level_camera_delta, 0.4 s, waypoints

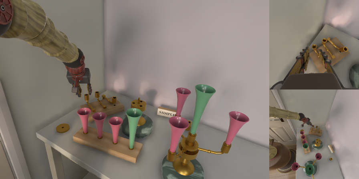R -228 455 806, -3 84 55, 100 -2 8, 38. Base. Camera 579, 3 47 88, 100 -7 0

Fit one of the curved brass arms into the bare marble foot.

R498550536501500501500
